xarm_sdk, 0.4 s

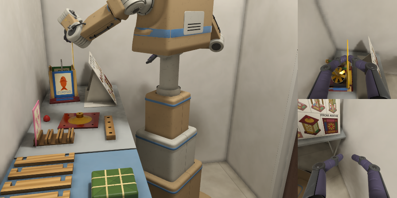R 375 -321 994, 77 6 -64, 32 -90 31, 21, tips 0 -19 146, 0 19 147. L 638 107 1141, 71 -43 -56, -54 -84 -3, 0, tips 0 8 145, 0 -6 146. Base. Camera -716 1144 1341, 56 -76 -32, -80 -60 2
right.set_servo_cartesian([375.4, -321.1, 993.9, 154.2, -45.0, 38.5])
right.set_gripper_position(142)
right.move_thumb(0.0, -19.0, 146.0)
right.move_index(0.0, 18.7, 146.5)
left.set_servo_cartesian([637.5, 107.2, 1141.5, -177.3, -56.0, -34.7])
left.set_gripper_position(0)
left.move_thumb(0.0, 7.7, 145.0)
left.move_index(0.0, -5.9, 145.8)
base.move(0.0, 0.0, 0.0)

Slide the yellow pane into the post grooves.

right.set_servo_cartesian([375.4, -321.3, 993.8, 154.2, -45.0, 38.6])
right.set_gripper_position(141)
right.move_index(0.0, 19.1, 146.5)
left.set_servo_cartesian([636.2, 108.6, 1143.1, -177.3, -56.1, -34.8])
left.move_thumb(0.0, -6.2, 137.7)
left.move_index(0.0, 15.4, 133.5)
base.move(-0.1, 0.1, 0.0)
